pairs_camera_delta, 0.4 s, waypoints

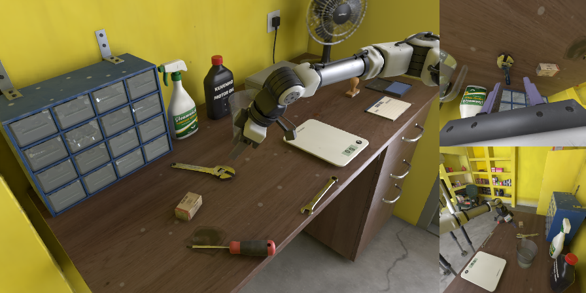R 40 4 843, -45 61 66, -16 67 -72, 45. Camera 629, -7 -81 -59

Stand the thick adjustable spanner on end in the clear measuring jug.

position x=-73 y=+62 z=+114 rotation rx=-4.5 ry=+4.2 rz=+11.4
